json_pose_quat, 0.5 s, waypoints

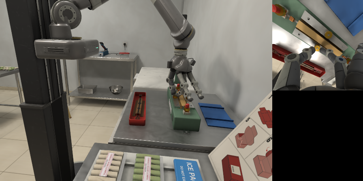R 588 5 106, 0 0 -100, 56 -83 0, 13, tips 0 -19 176, 30 125 157, 0 17 178, -30 123 158. Base. Camera 471 -794 366, -9 94 -32, 99 11 3
{"arm": {"position": [0.588, 0.005, 0.106], "rotation": [0.000, 0.956, 0.292, 0.000], "gripper": 0.013, "thumb": [0.000, -0.019, 0.176], "index": [0.030, 0.125, 0.157], "middle": [0.000, 0.017, 0.178], "ring": [-0.030, 0.123, 0.158]}, "base": [0.000, 0.000, 0.000]}

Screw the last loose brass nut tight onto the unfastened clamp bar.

{"arm": {"position": [0.589, 0.006, 0.107], "rotation": [0.001, 0.654, 0.757, 0.001], "index": [0.030, 0.124, 0.157], "ring": [-0.030, 0.126, 0.156]}}
